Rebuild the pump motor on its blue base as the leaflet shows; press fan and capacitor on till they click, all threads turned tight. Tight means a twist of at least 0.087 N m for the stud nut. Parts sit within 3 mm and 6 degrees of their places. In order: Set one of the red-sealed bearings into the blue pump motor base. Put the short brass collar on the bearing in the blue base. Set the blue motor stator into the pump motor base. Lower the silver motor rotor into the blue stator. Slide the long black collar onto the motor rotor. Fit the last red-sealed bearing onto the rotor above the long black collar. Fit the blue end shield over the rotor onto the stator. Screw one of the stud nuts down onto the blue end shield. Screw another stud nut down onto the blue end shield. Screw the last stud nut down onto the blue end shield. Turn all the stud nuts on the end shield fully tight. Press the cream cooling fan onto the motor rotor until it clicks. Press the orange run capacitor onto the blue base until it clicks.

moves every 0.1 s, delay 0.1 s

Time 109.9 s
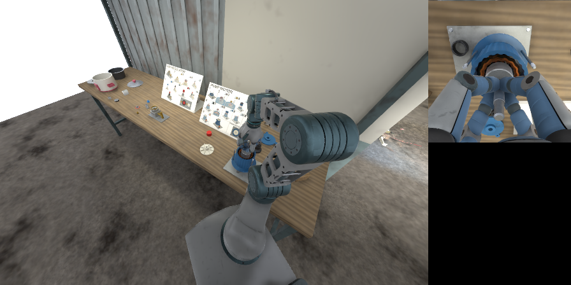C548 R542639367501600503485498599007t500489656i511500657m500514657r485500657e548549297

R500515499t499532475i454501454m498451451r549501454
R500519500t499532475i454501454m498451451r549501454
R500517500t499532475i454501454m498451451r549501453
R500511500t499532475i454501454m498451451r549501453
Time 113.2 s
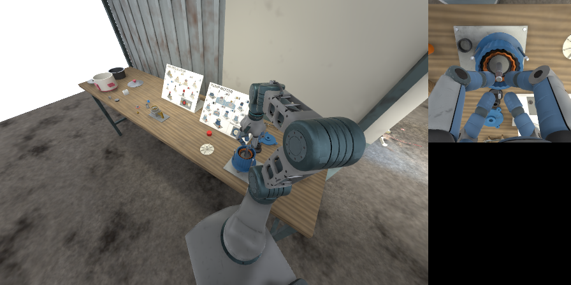C548 R542628367501600503485498599026t500477658i523500658m500523657r477500657e549550294

B486500522
B482500527
B477499533
B473499538
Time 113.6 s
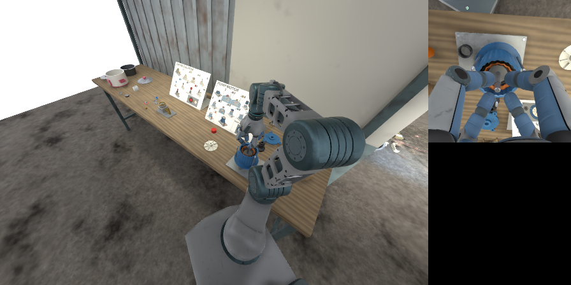C548 R542628367501600503485498599026t500477658i523500658m500523657r477500657e549550295

R499500499 B470499543
B467499548
R500500500500499500500 B463498554
B460498558
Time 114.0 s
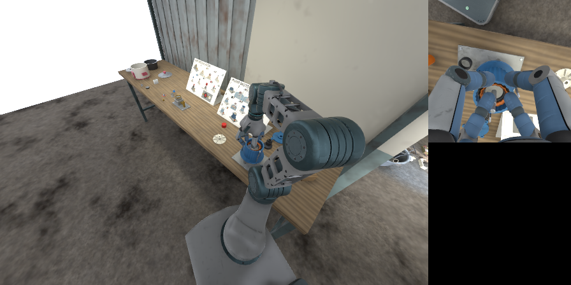C548 R541628367501600503484498599026t500477658i523500658m500523657r477500657e549550296

B457497561
R500500500 B454497565
B452497569
B449496571
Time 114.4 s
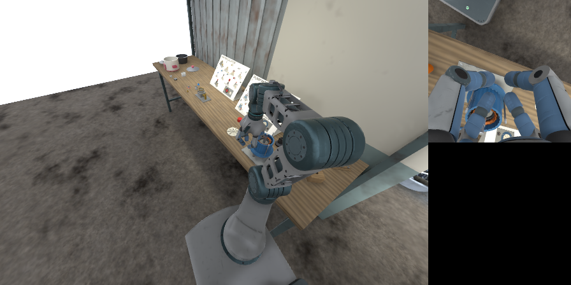C548 R541628367501600503484498599026t500477658i523500658m500523657r477500657e549550297

R500500500 B447496576
B445496577
B444496579
B443495582
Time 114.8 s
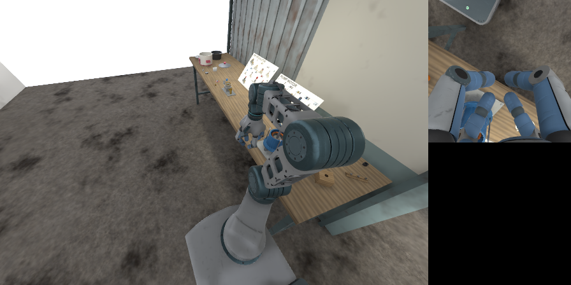C548 R541628367501600503484498599026t500477658i523500658m500523657r477500657e549550297

B442495583
B441495582
B441495582
B441495584
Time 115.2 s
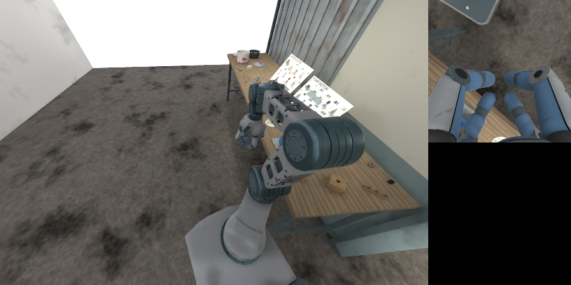C548 R541628367501600503484498599026t500477658i523500658m500523657r477500657e549550297

B441495584
B441495583
B442495582
B444495579
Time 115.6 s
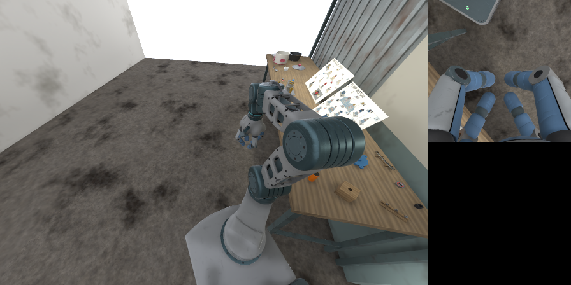C548 R541628367501600503484498599026t500477658i523500658m500523657r477500657e549550297

B446495577
B447495574
B448495571
B451496568
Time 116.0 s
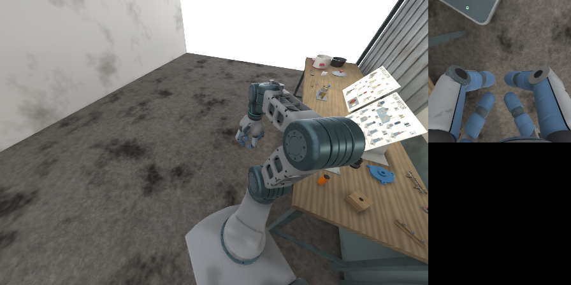C548 R541628367501600503484498599026t500477658i523500658m500523657r477500657e549550297

B454496564
B456496560
B459497555
B463497549
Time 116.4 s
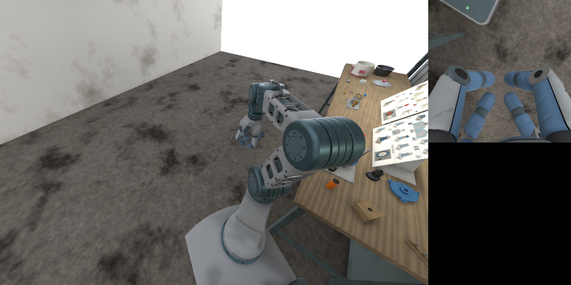C548 R541628367501600503484498599026t500477658i523500658m500523657r477500657e549550296

B466497544
B469498539
R501500500 B473498531
B477499526
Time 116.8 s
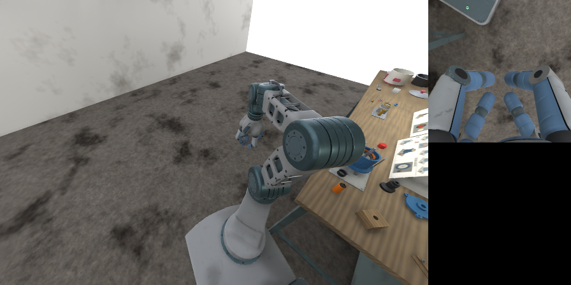C548 R541628367501600503484497599026t500477658i523500658m500523657r477500657e549550296

B481499522
B485499517
B489499513
B493499508
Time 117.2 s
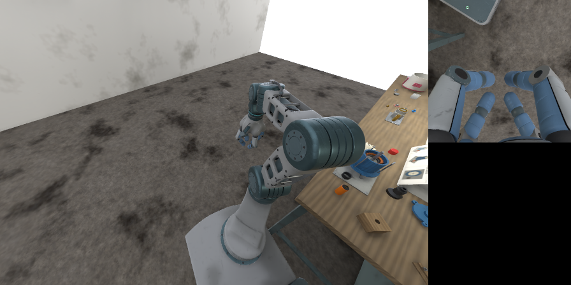C548 R542628367501600503484497599026t500477658i523500658m500523657r477500657e549550295

B496499504
B499499499
B501499493
R501500500 B501499487
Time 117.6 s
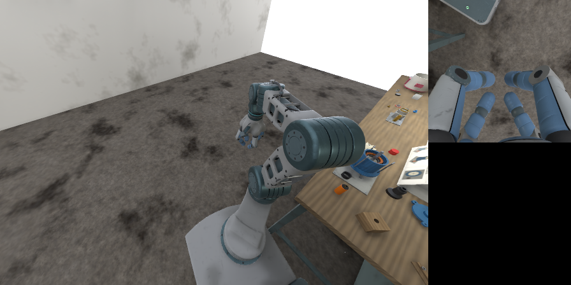C548 R542628367501600503484497599026t500477658i523500658m500523657r477500657e549550295

B500499481
B500499473
R500500500500501500500 B500499465
B500499458
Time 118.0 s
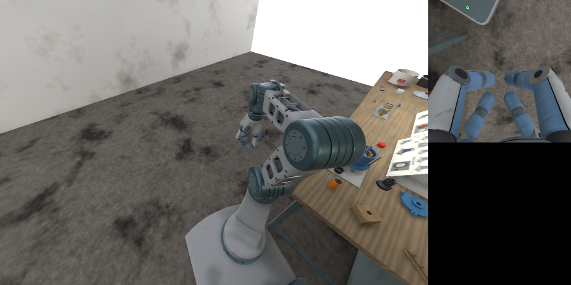C548 R542628367501600503484497599026t500477658i523500658m500523657r477500657e549550295

R501500500 B500499453
B499499447
B499499442
B500499437
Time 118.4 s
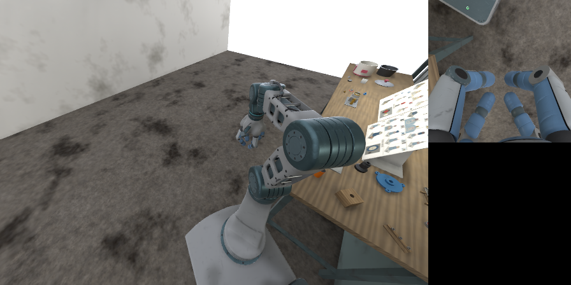C548 R542628367501600503485498599026t500477658i523500658m500523657r477500657e548550295

B500499433
B499499430
B499499425
B499499421
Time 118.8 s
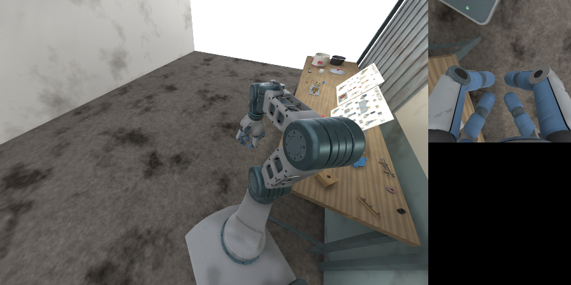C548 R542628367501600503485498599026t500477658i523500658m500523657r477500657e548550295

B499499419
B499499418
B499499417
B499499416
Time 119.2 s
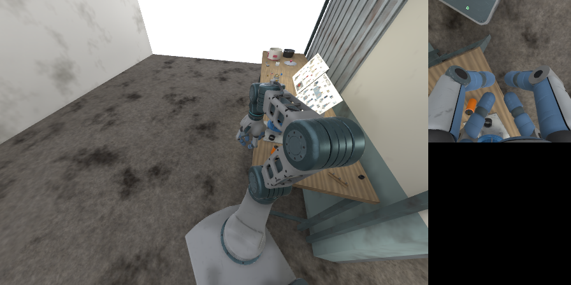C548 R542628367501600503485498599026t500477658i523500658m500523657r477500657e548550295

B499499415
B499499415
B498499417
B498498418
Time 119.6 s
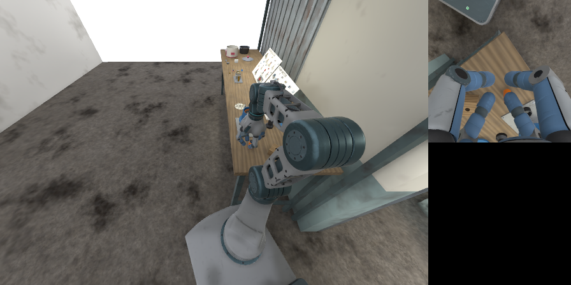C548 R542628367501600503485498599026t500477658i523500658m500523657r477500657e548550295

B498498420
B499498422
B498498426
B498498430
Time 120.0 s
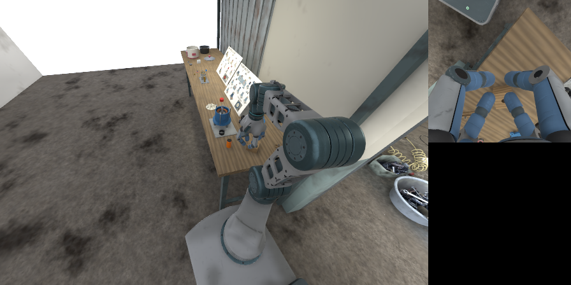C548 R542628367501600503485498599026t500477658i523500658m500523657r477500657e548550295

B498498434
B499498437
B499498443
B499498449
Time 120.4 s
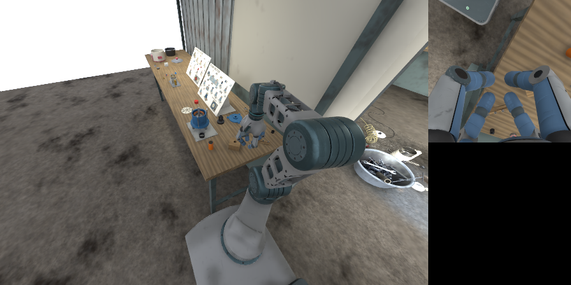C548 R542628367501600503485498599026t500477658i523500658m500523657r477500657e548550295

B499498455
B499498460
B499498466
B499498473
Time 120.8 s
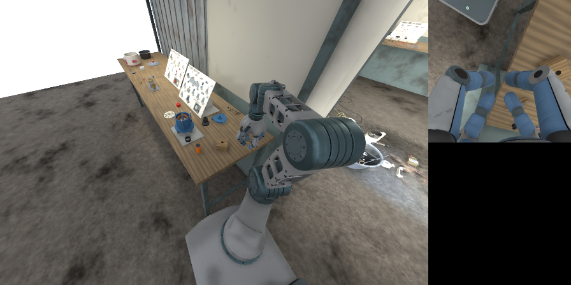C548 R542628367501600503485498599026t500477658i523500658m500523657r477500657e549550295

B499498479
R499500500 B500498486
B500498493
B505498499
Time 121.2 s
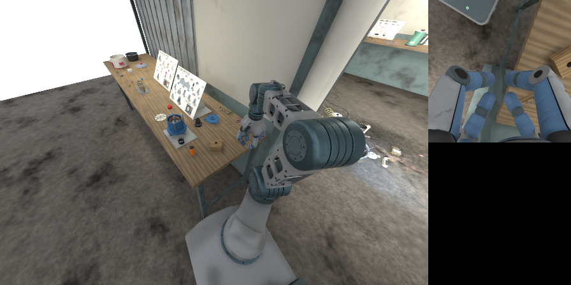C548 R542628367501600503485497599026t500477658i523500658m500523657r477500657e549550295

B517498501
B533498504
B546499513
B551499515
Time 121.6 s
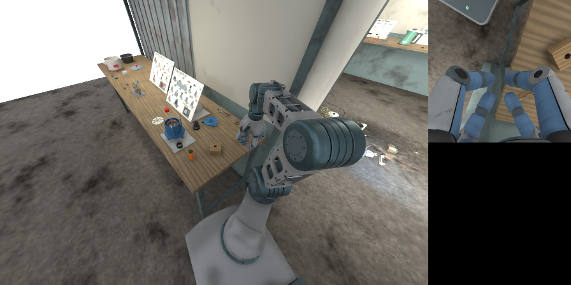C548 R542628367501600503485497599026t500477658i523500658m500523657r477500657e550550292

B549500513
B540500512
R500499499 B526500512
hold
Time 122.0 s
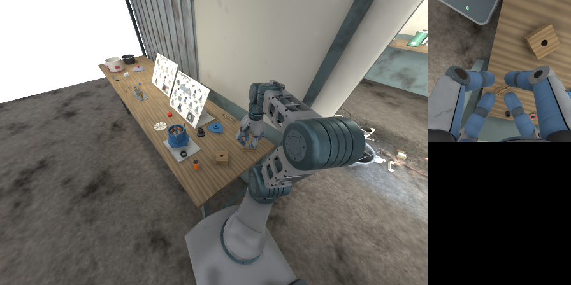C548 R542628366501600502485498599026t500477658i523500658m500523657r477500657e550550292

hold
hold
hold
hold
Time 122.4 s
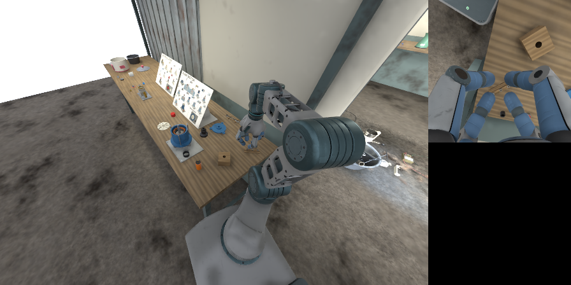C548 R542628367501600503485498599026t500477658i523500658m500523657r477500657e549550295

hold
hold
hold
hold
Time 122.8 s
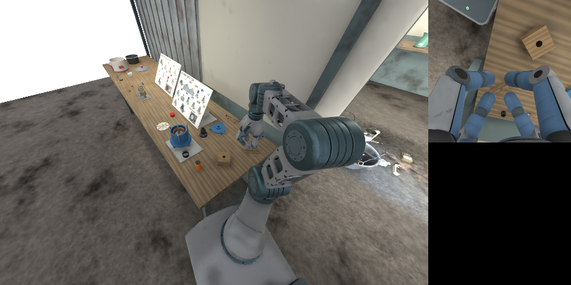C548 R542628367501600503485498599026t500477658i523500658m500523657r477500657e549550294

R506503512500501500500t500497500i502500500m500502500r498500500
R512508526500503500500t500495500i504500500m500505500r495500500
R519513539499505500500
R523516546500506500500
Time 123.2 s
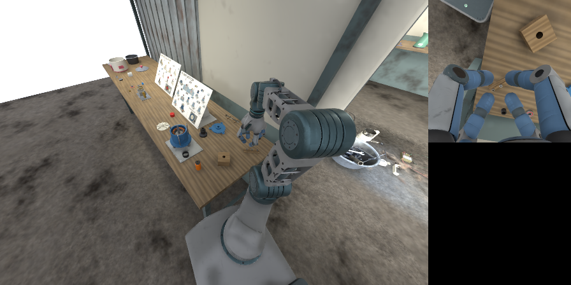C548 R545630374501600502487498599033t500474658i525500658m500525657r475500657e548549300

R526518548500506500500
R528519548500506500500
R529519547500506500500
R530519547501506500500
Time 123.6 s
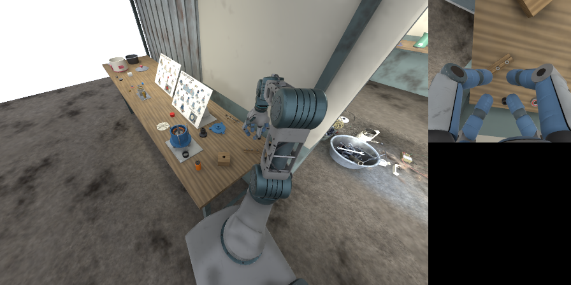C548 R556638393501600500496500600036t500472658i527500658m500528657r472500657e549550322

R531520546501506500500
R532520545501506500500
R532520543501506500500
R532520541501506500500
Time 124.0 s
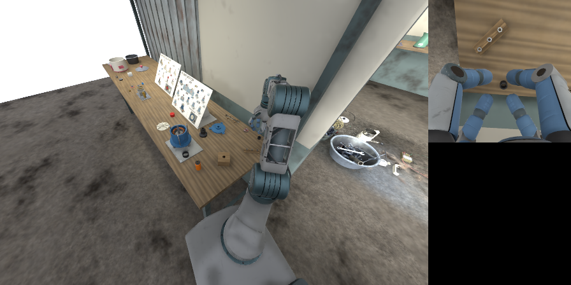C548 R569646412500600500505500600036t500472658i527500658m500528657r472500657e554558343

R527518534500505500500
R520514525
R510507513501502499500
hold
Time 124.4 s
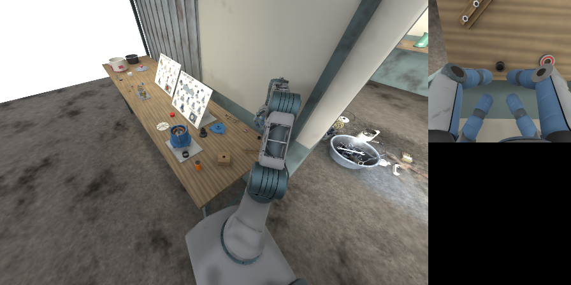C548 R579653425499600499511501599036t500472658i527500658m500528657r472500657e559571357

R500499501
hold
hold
R499511500
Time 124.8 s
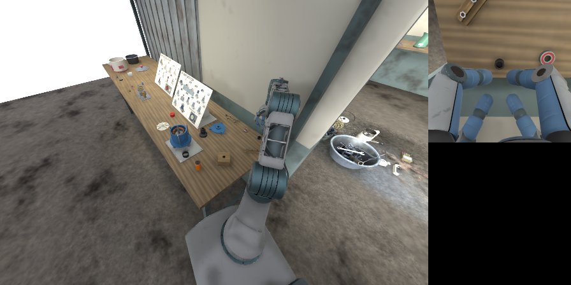C548 R579653426500600500512500599036t500472658i527500658m500528657r472500657e560572358

R499523499
R499532499
R500534499
R499532499
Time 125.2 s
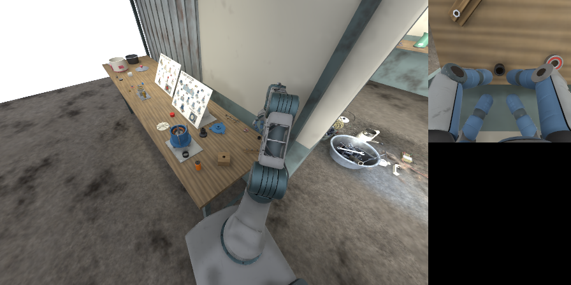C548 R579663425500600500512500599036t500472658i527500658m500528657r472500657e560574359

R499526500
R499521500
R500517500
R500516500
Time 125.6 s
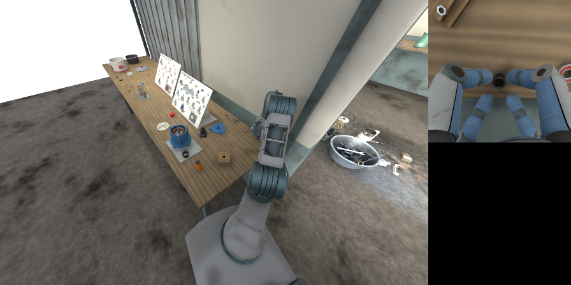C548 R579674425500600500512500599036t500472658i527500658m500528657r472500657e561577362

R500513500
R500508499
hold
R500500500
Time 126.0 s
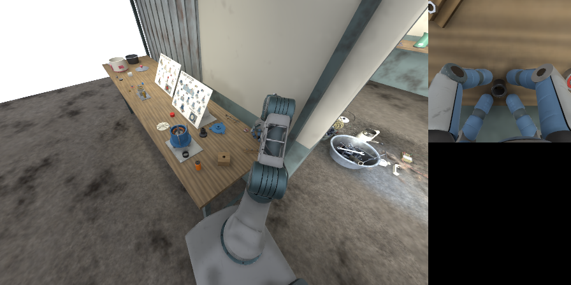C548 R579678425500600500512500599036t500472658i527500658m500528657r472500657e561580364

hold
hold
Rt500505500i494500500m500495500r504500500
hold
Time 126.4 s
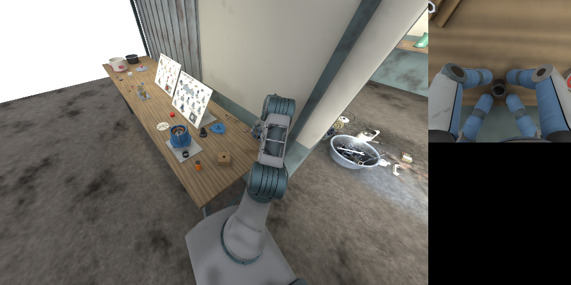C548 R579678425500600500512500599036t500473658i527500658m500528657r472500657e561580364

Rt500505500i494500500r504500500
Rt500505500i494500500m500495500r504500500
Rt500505500i494500500m500495500r504500500
Rt500505500i494500500m500495500r504500500
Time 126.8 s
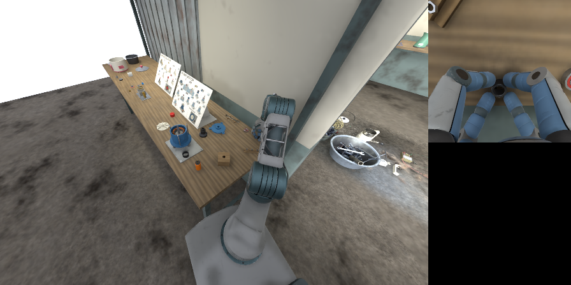C548 R579678425500600500512500599023t500479658i519500658m500522657r477500657e561580364

Rt500505500i494500499m500495500r504500500
Rt500503499i495500498m500496499r503500499
Rt500505497i491500495m500491496r508500496
Rt500509495i486500492m500486492r513500493
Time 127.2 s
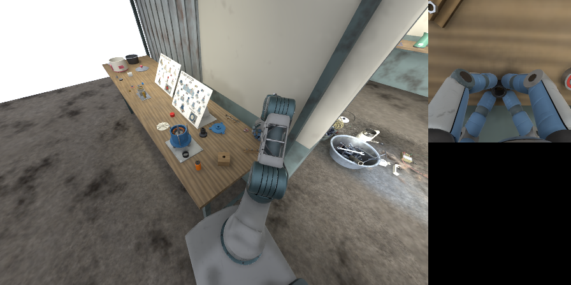C548 R579678425500600500512500599019t500482658i517500658m500520658r479500658e561580364

Rt500509495i486500492r513500493
hold
hold
hold
R500490500
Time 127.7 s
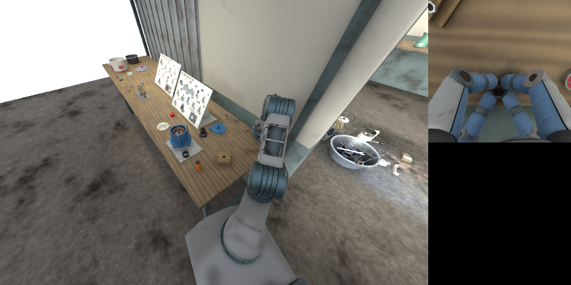C548 R579678425500600500512500599017t500483657i516500657m500519657r480500657e561580364

R500480500
R500475500
R500475500e502492492
R500476500e502493492
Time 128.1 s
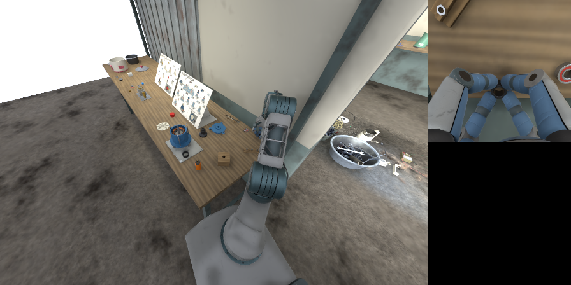C548 R579672425500600500512500599017t500483657i516500657m500519657r480500657e560577362

R501478499e500493494
R500487500
hold
R500500500
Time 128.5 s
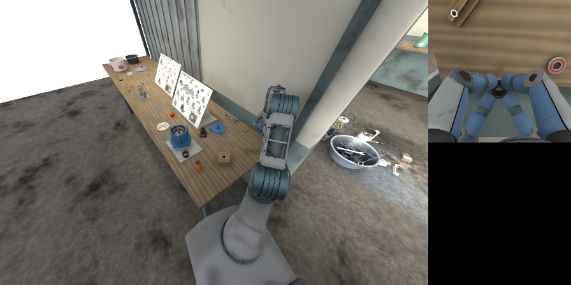C548 R579663425500600500512500599017t500483657i516500657m500519657r480500657e561574359

hold
hold
R486496497
R471493494
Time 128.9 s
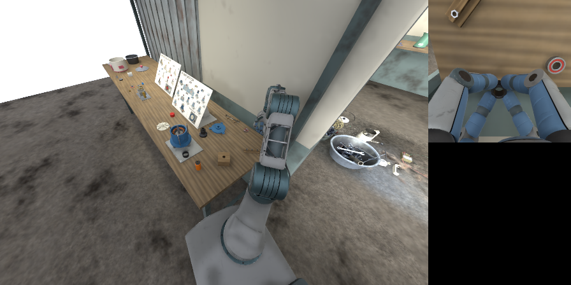C548 R579663425500600500512500599017t500483657i516500657m500519657r480500657e561574359

R455488495
R447485497
R443483500
R442483501
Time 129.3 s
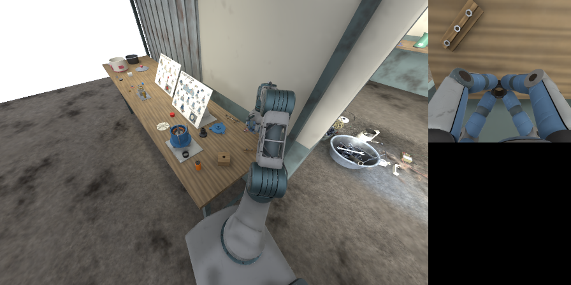C548 R562659423500600500512500599017t500483657i516500657m500519657r480500657e552568356

R443483501
R443483500
R443483500
R442483499
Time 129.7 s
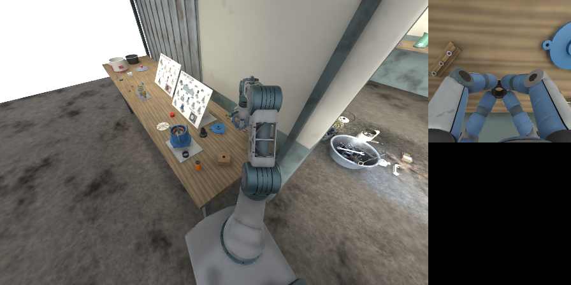C548 R538652423500600500512500599017t500483657i516500657m500519657r480500657e539564355

R443483498
R443483496
R443483495
R443484494e475500498
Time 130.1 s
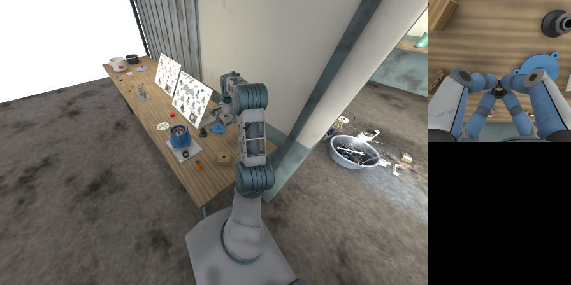C548 R514644422500600500512500599017t500483657i516500657m500519657r480500657e527562353

R443484492e475501498
R444485491
R443485490
R443486489
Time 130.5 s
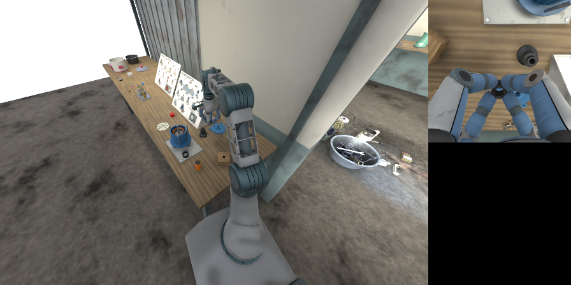C548 R490638419500600500512500599017t500483657i516500657m500519657r480500657e515562352

R443486489
R443487488
R443490489
R445492491
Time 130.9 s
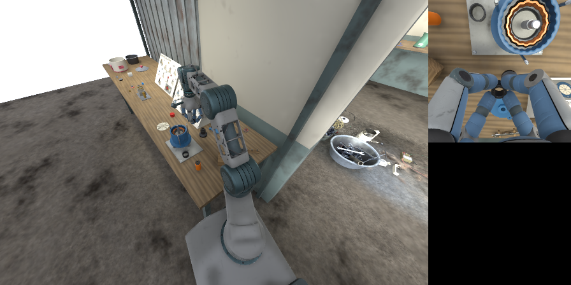C548 R466632414500600500512500599017t500483657i516500657m500519657r480500657e501564352

R454496495t500508496m499487493
R465500499m499487493
R482501501m499487493
R494500501m499487493
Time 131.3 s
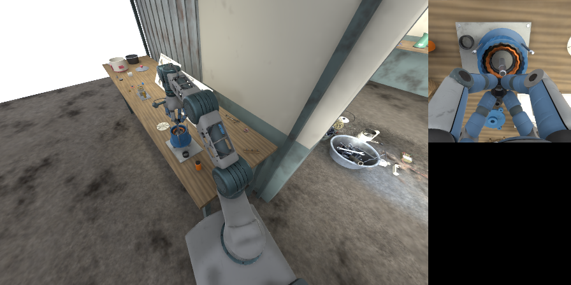C548 R446630412500600500512500599017t500483657i516500657m500519657r480500657e488570353

Rm499487493
Rm499487493
Rm499487493
R500504499m499487493
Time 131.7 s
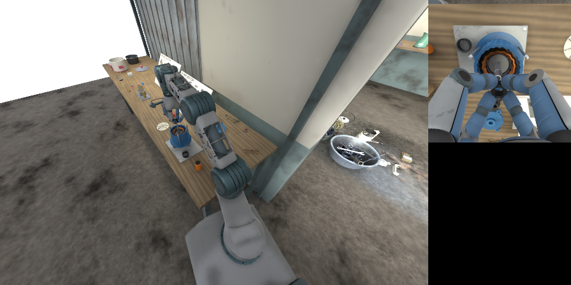C548 R445630412500600500512500599017t500483657i516500657m500519657r480500657e486571353

R498509497500499501500i487500494m499487494
R498512497m498487494
R499512498m498487494
R499512499m498487493
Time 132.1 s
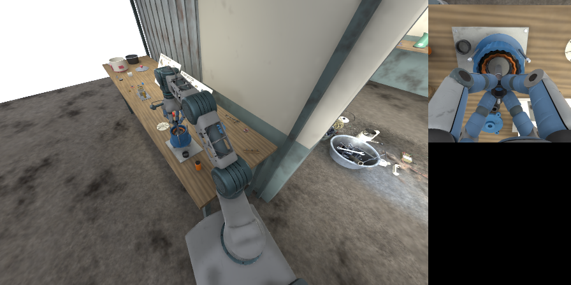C548 R444633411500600500511500599017t500483657i516500658m500519657r480500657e487570353

R500513500m498487493
R501516500m498487493
R501520500m498487494
R500523500m498487494
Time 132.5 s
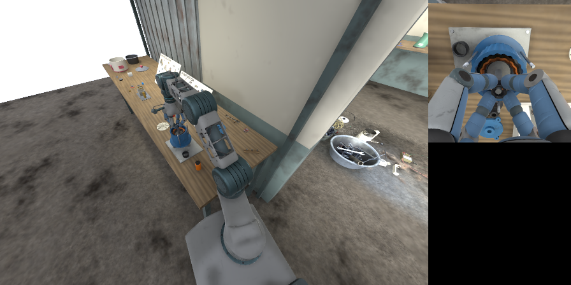C548 R444639411499600500511500599017t500483657i516500658m500519657r480500657e487570353

R500525500m498487494
R500522500i487501493m498487494
R500516500m498487494e501506504
R500510500m498487494
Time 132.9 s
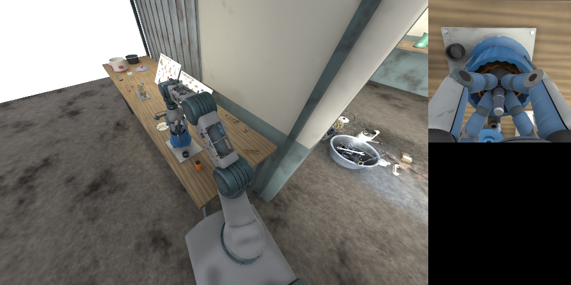C548 R444649411500600500511500599017t500483657i516500658m500519657r480500656e487572354

Rm498487493
Ri487501493m498487493
Ri487501493m498487493
Ri487501493m498487493
